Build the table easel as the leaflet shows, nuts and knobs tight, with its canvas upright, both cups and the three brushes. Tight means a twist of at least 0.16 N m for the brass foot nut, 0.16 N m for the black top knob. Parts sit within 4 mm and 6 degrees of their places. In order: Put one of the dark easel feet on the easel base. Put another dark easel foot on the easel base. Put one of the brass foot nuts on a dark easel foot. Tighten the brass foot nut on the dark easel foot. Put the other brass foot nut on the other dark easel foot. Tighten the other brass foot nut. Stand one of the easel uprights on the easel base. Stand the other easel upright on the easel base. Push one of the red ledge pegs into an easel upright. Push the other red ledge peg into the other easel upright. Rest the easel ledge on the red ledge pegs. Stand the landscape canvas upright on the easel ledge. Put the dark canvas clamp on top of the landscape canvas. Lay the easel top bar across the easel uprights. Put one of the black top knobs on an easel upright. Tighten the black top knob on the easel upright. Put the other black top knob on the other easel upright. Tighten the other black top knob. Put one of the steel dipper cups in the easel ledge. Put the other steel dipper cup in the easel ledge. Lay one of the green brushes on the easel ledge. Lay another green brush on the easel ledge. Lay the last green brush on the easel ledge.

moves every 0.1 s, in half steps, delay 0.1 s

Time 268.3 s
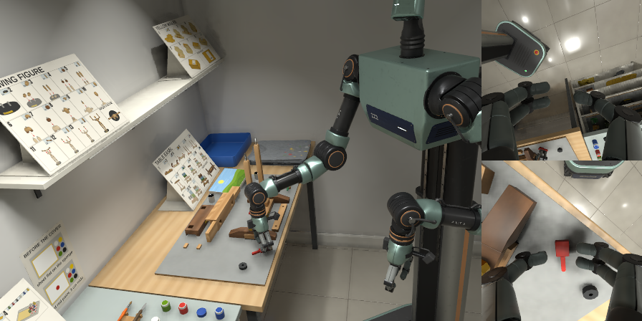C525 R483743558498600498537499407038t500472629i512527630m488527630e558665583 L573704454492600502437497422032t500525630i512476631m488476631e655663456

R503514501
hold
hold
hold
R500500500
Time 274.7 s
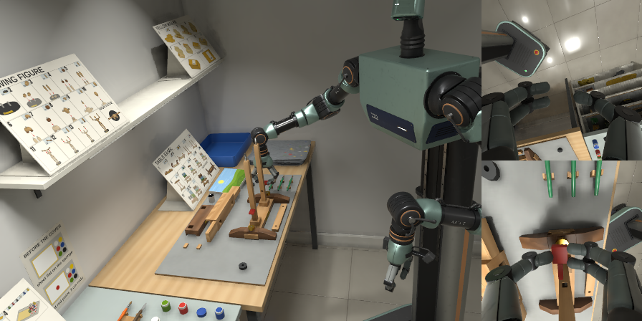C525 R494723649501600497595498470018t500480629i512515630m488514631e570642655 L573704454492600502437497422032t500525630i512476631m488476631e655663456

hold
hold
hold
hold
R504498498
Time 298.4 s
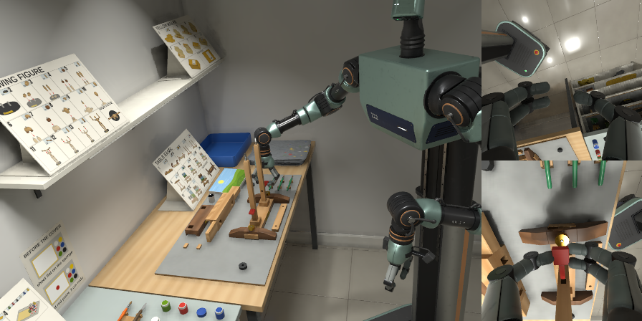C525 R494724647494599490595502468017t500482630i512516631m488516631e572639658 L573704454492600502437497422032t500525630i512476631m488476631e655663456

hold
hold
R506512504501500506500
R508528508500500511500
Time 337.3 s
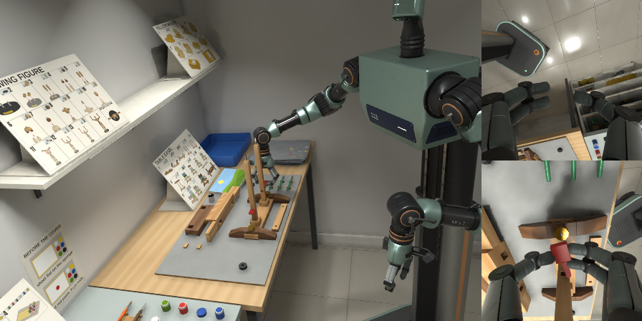C525 R493722644494599490595502468014t500483629i512515630m488514630e572639658 L573704454492600502437497422032t500525630i512476631m488476631e655663456

R507498510t500505498
Rt500503498i500496498m500498499
R502498499t500503499
hold
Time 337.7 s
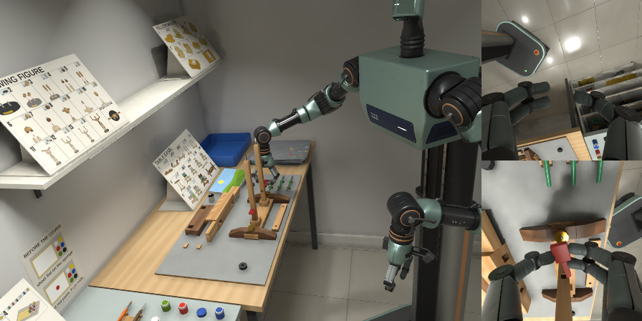C525 R494722646494599490595502468015t500483629i512515630m488514630e572638659 L573704454492600502437497422032t500525630i512476631m488476631e655663456

Rm500498499
hold
hold
R502498499502512499500
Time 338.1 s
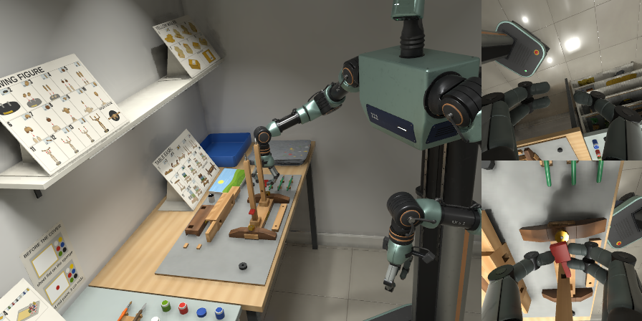C525 R494722646494599490595502468015t500482630i512515630m488514630e572638659 L573704454492600502437497422032t500525630i512476631m488476631e655663456

R502500499504522498500
R502500499506528498500
R502500499506526498500
R502500499504518498500
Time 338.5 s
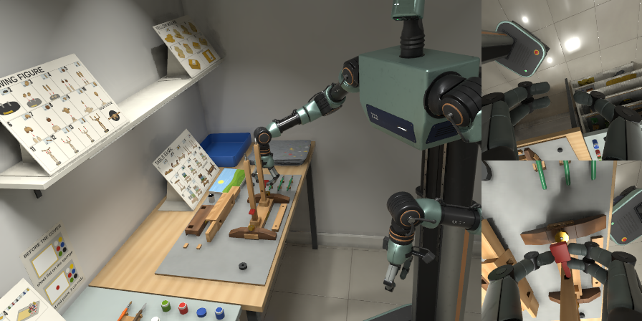C525 R494722646494600493590502456015t500482630i512515630m488514630e572639658 L573704454492600502437497422032t500525630i512476631m488476631e655663456

hold
hold
hold
hold
hold
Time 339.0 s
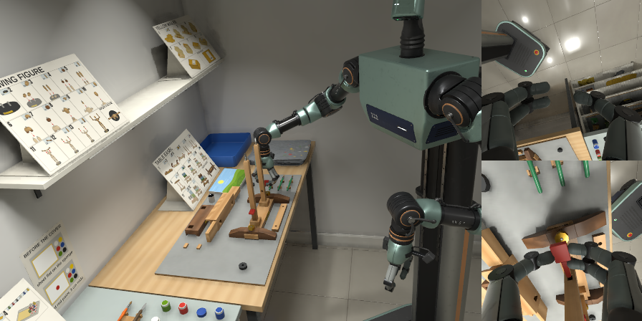C525 R494723646495600495586502449015t500482630i512515630m488514630e572640657 L573704454492600502437497422032t500525630i512476631m488476631e655663456

hold
R501498497t500505497i500495498m500497499
R499500494500498500500t500506497
R499500492i500494498m500496499
hold
R501498497
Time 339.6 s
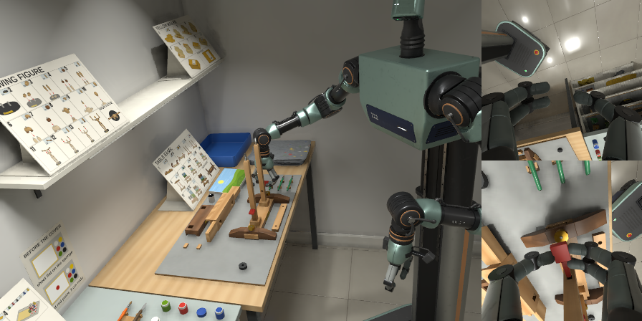C525 R493723645495600495586502450015t500483629i512515630m488514630e572641656 L573704454492600502437497422032t500525630i512476631m488476631e655663456

R503498497
R503498497
R501498497
R500498496
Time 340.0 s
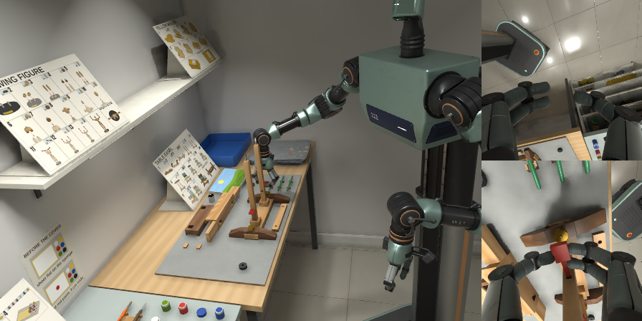C525 R493723644495600495586502450015t500483629i512515631m488514631e572642656 L573704454492600502437497422032t500525630i512476631m488476631e655663456

R501498491
R499498487
R499496487
R499496487
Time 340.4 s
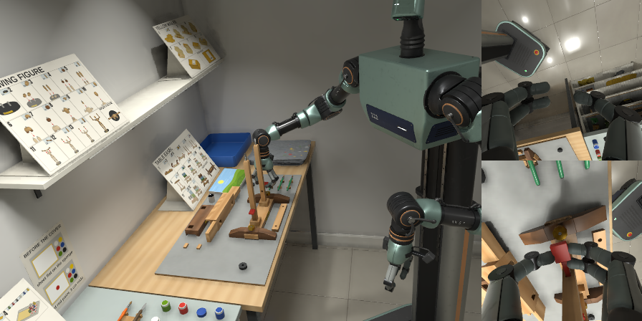C525 R493723643495600495586502449015t500483629i512515631m488514631e572643655 L573704454492600502437497422032t500525630i512476631m488476631e655663456

R497498488
R499498492
hold
hold
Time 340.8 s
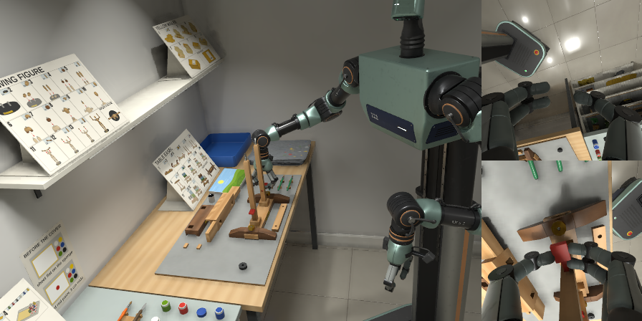C525 R492723641495600495586502449015t500483629i512515631m488514631e571644654 L573704454492600502437497422032t500525630i512476631m488476631e655663456

Rt500504499i500495498m500497499
Rt500501499i500498499m500499499
Rt500499500i500501500m500501500
Rt500498500i500502500m500502500
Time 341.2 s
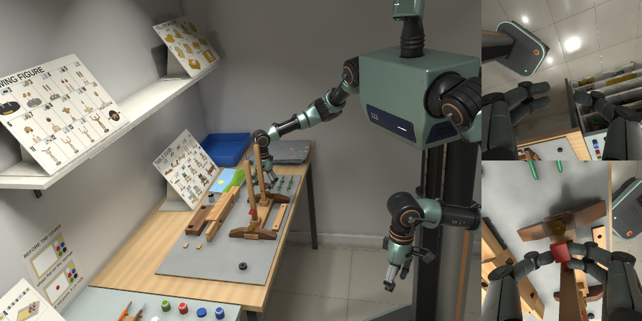C525 R492723641495600495586502449016t500482630i512515631m488514631e571644654 L573704454492600502437497422032t500525630i512476631m488476631e655663456

Rt500497500i500504500m500504500
Rt500496500i500504500m500505500
Rt500494500i500506500m500508500
Rt500496500
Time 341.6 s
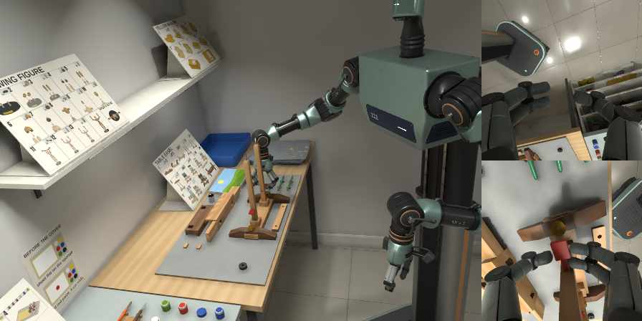C525 R492723641495600495586502449023t500478630i512519631m488518631e571644654 L573704454492600502437497422032t500525630i512476631m488476631e655663456

hold
hold
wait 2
R503498501
R508496514
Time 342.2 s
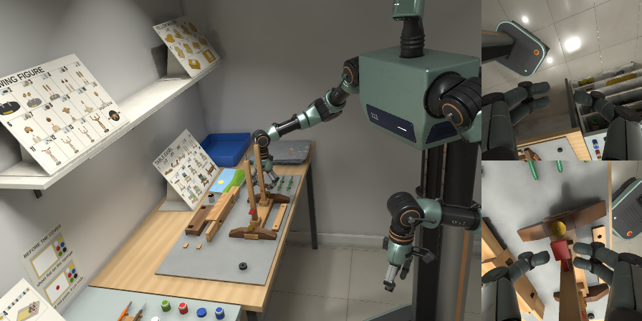C525 R492723641495600495586502450031t500475630i512523631m488524631e571644654 L573704454492600502437497422032t500525630i512476631m488476631e655663456

R514496527
R519498529
R526500519
R529502503
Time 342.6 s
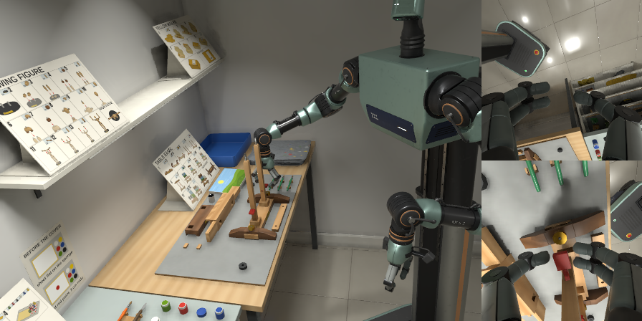C525 R495723646495600495586502450031t500475630i512523631m488524631e573641657 L573704454492600502437497422032t500525630i512476631m488476631e655663456

R531504491
R523502488
hold
R502498499
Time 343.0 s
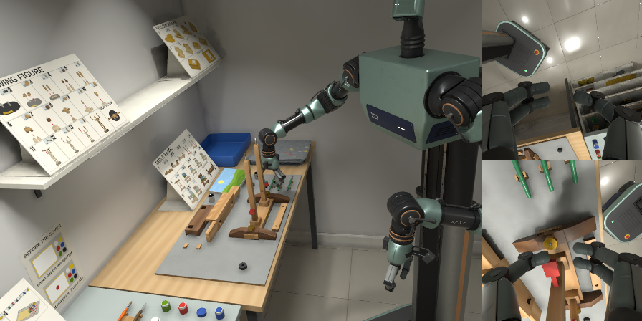C525 R500724644495600495586502450031t500475630i512523631m488524631e576637660 L573704454492600502437497422032t500525630i512476631m488476631e655663456

hold
hold
hold
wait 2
R500496496500502500500
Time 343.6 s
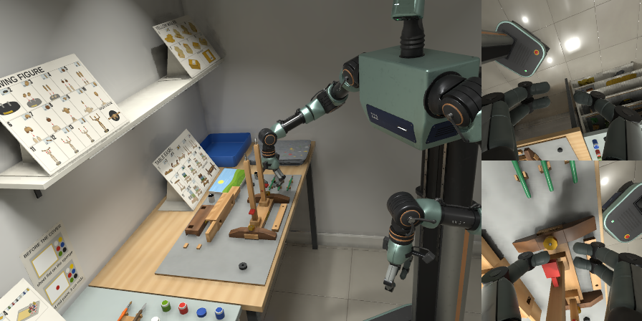C525 R500724645495600495586502450031t500475630i512523631m488524631e576637660 L573704454492600502437497422032t500525630i512476631m488476631e655663456

R499496494
R499498492
R499498492
R498498490
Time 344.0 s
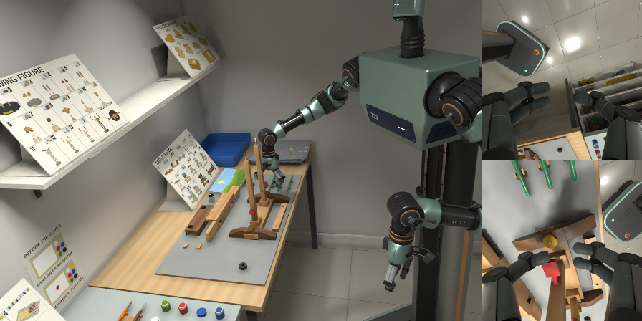C525 R499724644495600495586502449031t500475630i512523631m488524631e576638660 L573704454492600502437497422032t500525630i512476631m488476631e655663456

R497496488
R497496488
R497496488
R500498489
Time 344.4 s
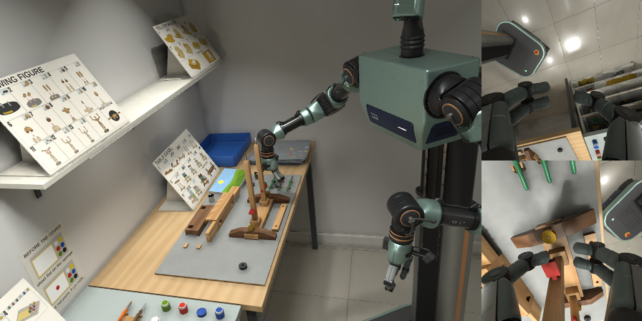C525 R498724641495600495586502449031t500475630i512523631m488524631e575640658 L573704454492600502437497422032t500525630i512476631m488476631e655663456

R501498493
R501498497
hold
hold
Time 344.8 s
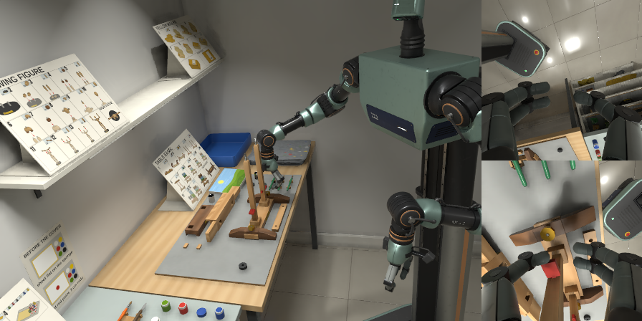C525 R498724640495600495586502449031t500475630i512523631m488524631e575641657 L573704454492600502437497422032t500525630i512476631m488476631e655663456

hold
Lt500502502i500498502m500498502
Lt500511510i500488510m500488510
Lt500528516i500470516m500469516
Lt500543514i500462514m500461514
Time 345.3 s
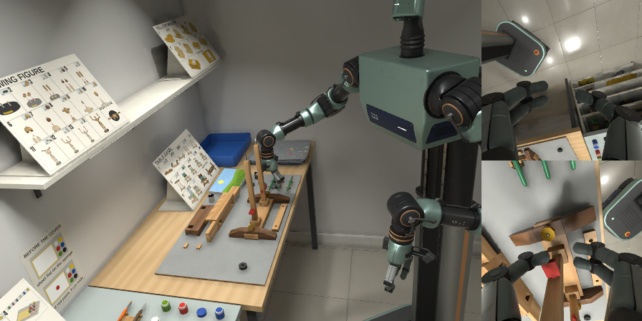C525 R498724640495600495586502449031t500475630i512523631m488524631e575641657 L573704454492600502437497422044t500531636i512469637m488470637e655663456

Lt500538506i500466506m500466506
Li500481501m500481501
Lt500510498i500488498m500488498
Lm500494499
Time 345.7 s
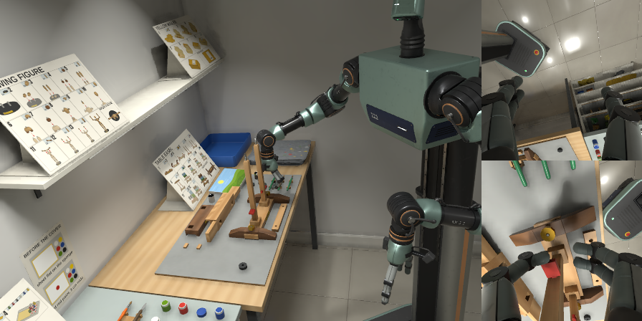C525 R498724640495600495586502449031t500475630i512523631m488524631e575641657 L573704454492600502437497422125t500573646i512431647m488431647e655663456

Li500496499
hold
R507492510 L492496486498502501500t500490500i500509500m500509500
R513480529 L473488464496504502500t500487500i500513500m500512500
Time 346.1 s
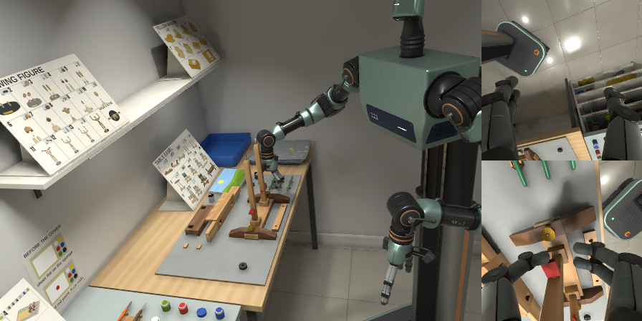C525 R498724640495600495586502449031t500475630i512523631m488524631e575641657 L573704454492600502437497422126t500575645i512426646m488426647e655663456

R522470530500496500500 L458482442494506502500t500488500i500512500m500511500
R534466503500486500500 L448480429493508505500t500491500i500511500m500511500
R544476466503478501500 L440478421493508505500t500494500i500512500m500511500
R547490432503472501500 L439478420493508505500t500494500i500512500m500511500
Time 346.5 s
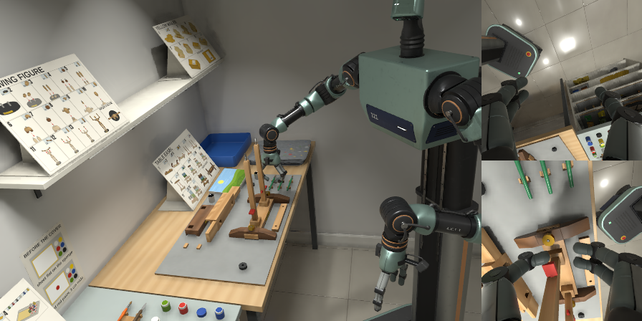C525 R503718644495600495589502455031t500475630i512523631m488524631e576629665 L563700441490600498434492426101t500560646i512442647m488441647e647662446

R542498415503470503500 L442478421492508506500t500494500i500511500m500511500
R539494409505468507500 L443478422491508504500t500493500i500505500m500504500
R537486408505470511500 L443476422491508504500t500493500i500504500m500504500
R535476409504472514500 L441476423492510506500t500492500m500503500
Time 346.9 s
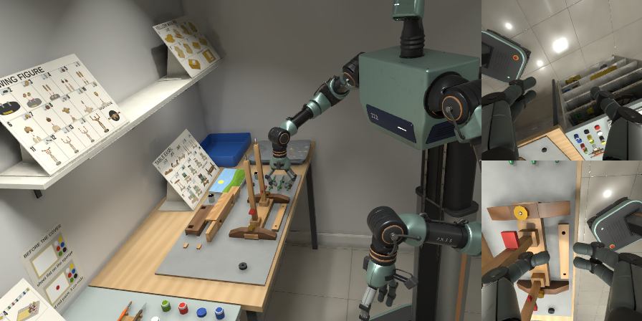C525 R512717623491600497597508478031t500475630i512523631m488524631e582633664 L548695422487599493429486431082t500552646i512453647m488452647e632658435

R528464414503476518500 L441478423492510506500t500498500i500506500m500506500
R523452418504478520500 L443478424491508504500i500501500m500502500
R518450427502482521500 L445478428491508504500t500500499i500502500m500502500
R516452441502488519500 L451480436493508505500t500489499i500506499m500508499
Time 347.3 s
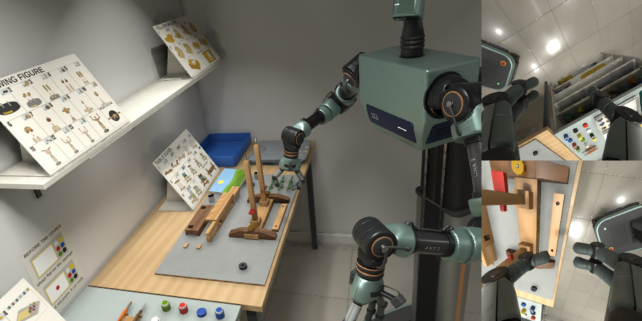C525 R516709607479598498598520493031t500475630i512523631m488524631e588639660 L537692408484598489426481436076t500549646i512457647m488456647e622656432

R511464460502492514500 L465484454493504505500t500497500i500498500m500499500
R505484482 L485492480
L498496496498500501500
Li500498500
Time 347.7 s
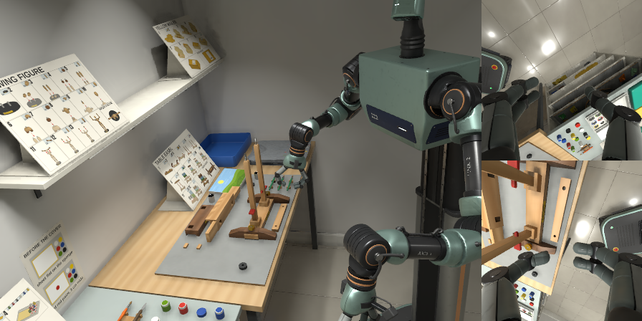C525 R518703600471596497596528498031t500475630i512523631m488524631e593645656 L530689399482597487424477439072t500545646i512456647m488456647e614654431

R502498504
R501498502
hold
hold
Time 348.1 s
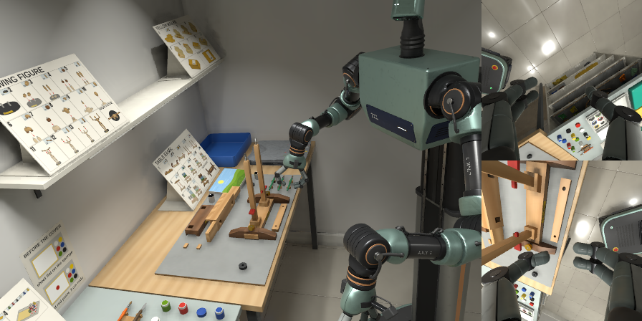C525 R517703600472596497596528498031t500475630i512523631m488524631e593645656 L530689400482597487424477439073t500546646i512455647m488455647e614654431

hold
R503500501
hold
R501500502
hold
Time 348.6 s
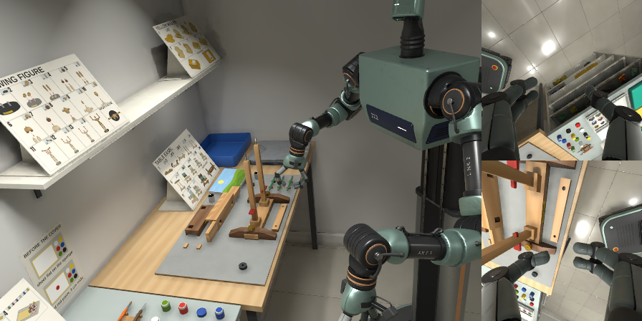C525 R518704600472596497596528498031t500475630i512523631m488524631e593646656 L530689400482597487424477439073t500546646i512455647m488455647e614654431

hold
R503498501
B501497495
B501492486
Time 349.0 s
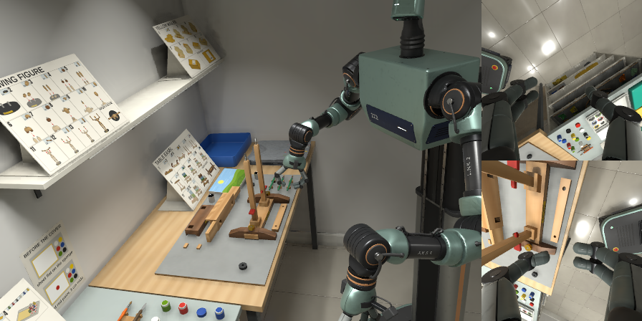C525 R517704601472596497596528498031t500475630i512523631m488524631e593645656 L530689400482597487424477439073t500546646i512455647m488455647e614654431

B502486476
L499496507 B503480467
B505474457
B505469449
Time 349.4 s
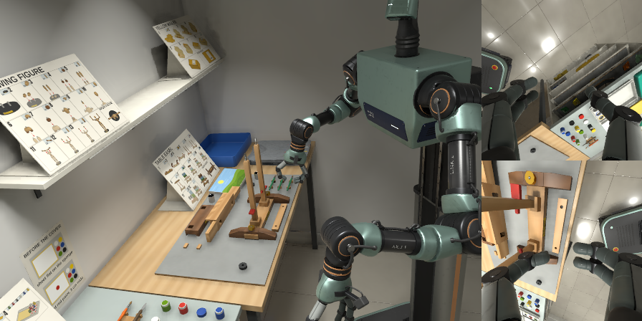C525 R520703614471596500595528490031t500475630i512523631m488524631e598645662 L517690413481597488420478445073t500546646i512455647m488455647e604654437

B505464440
B505460434
B505457428
B505455424
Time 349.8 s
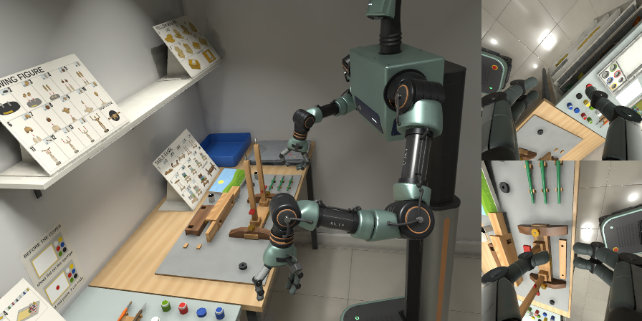C525 R527704647472596505592528473031t500475630i512523631m488524631e612645679 L488690449479597492411478460073t500546646i512455647m488455647e581654455

B505453421
B506451417
B506450415
B506450416
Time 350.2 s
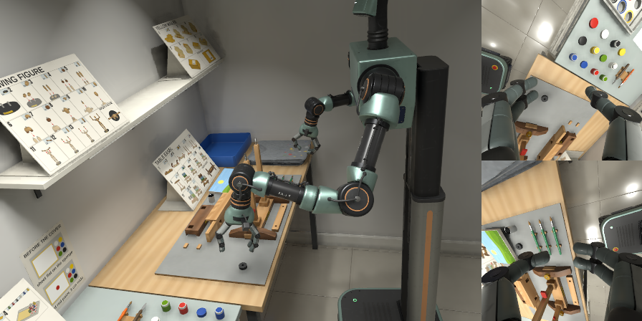C525 R547703686474596511583528452031t500475630i512523631m488524631e636645697 L463690503478597497404478482073t500546646i512455647m488455647e555654486

B506452420
B506452420
B505455424
B505458430
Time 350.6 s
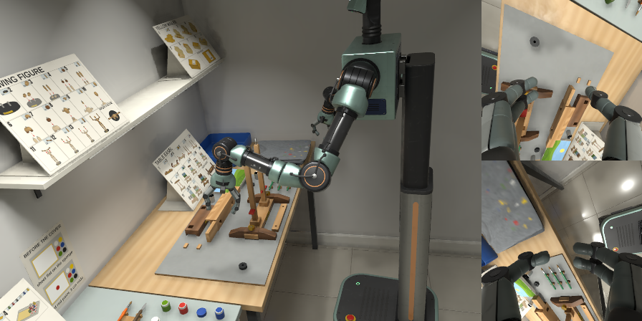C525 R575704719477596517570528434031t500475630i512523631m488524631e665645709 L450689562478597502403478505073t500546646i512455647m488455647e535654524

B505462436
B505467444
B504472452
B503477461
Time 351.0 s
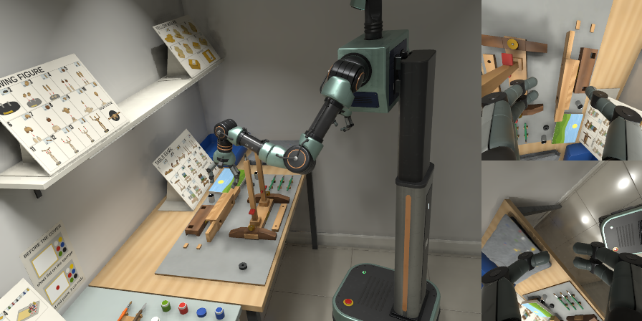C525 R602704740480596520557528423031t500475630i512523631m488524631e690645713 L451689608478597506405477523073t500546646i512455647m488455647e527654557

B503482469
B502488479
B501494489
hold
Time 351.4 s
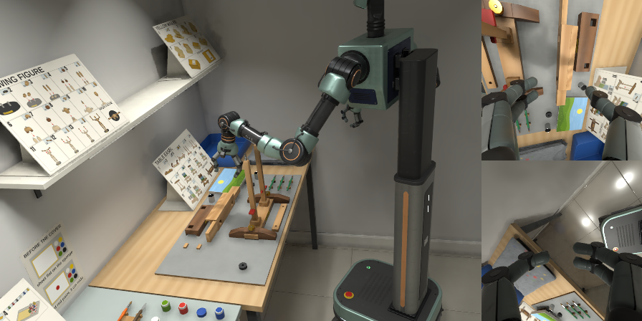C525 R616704748482596522550528418031t500475630i512523631m488524631e703645714 L454689628479597508408477531073t500546646i512455647m488455647e525654574

hold
hold
hold
hold
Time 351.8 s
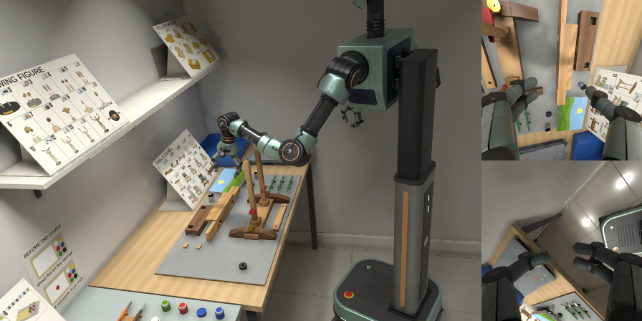C525 R615703747482596522550528418031t500475630i512523631m488524631e703645713 L453689627479597508408478531073t500546646i512455647m488455647e525654574

L503502501
L503530501
L503562501
L501586502
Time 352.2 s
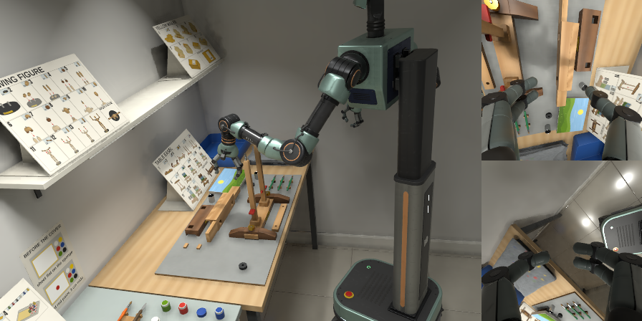C525 R616704747482596522550528418031t500475630i512523631m488524631e703645713 L454694628479597508408478531073t500546646i512455647m488455647e526655575

L500598504501502502500
L502604504
L503602503
L501586502
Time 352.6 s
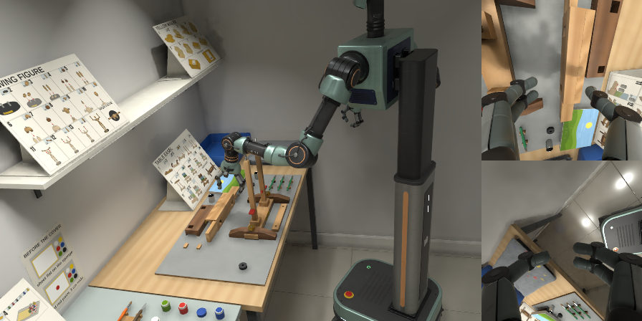C525 R615704747482596522550528418031t500475630i512523631m488524631e703645714 L453715629479597508408477532074t500546646i512455647m488455647e531660579

L501566502
L503536501
L502510499
hold
